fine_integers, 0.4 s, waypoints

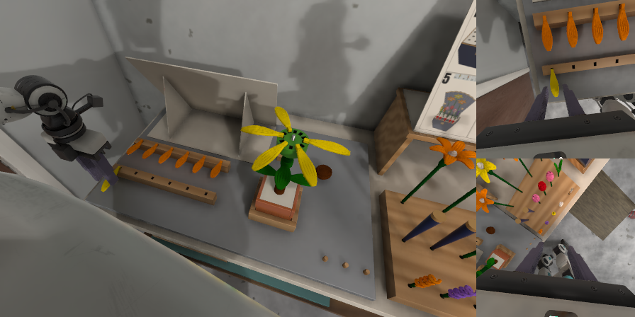R 335 -300 1103, 0 0 -100, -77 -64 0, 63. L 273 521 829, -1 -1 -100, 19 -98 1, 37. Base. Head 28 50. Camera 138 37 1331, 56 30 -77, 47 -88 0
33505,-30022,110299,28445,-13317,-17,6308,27315,52075,82889,31207,2969,-175,3735,0,0,0,4949,8780

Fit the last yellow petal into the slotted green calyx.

33502,-30029,110287,28439,-13312,-20,6308,27384,52282,81391,31276,2945,-12,3735,0,3,4,4942,8781
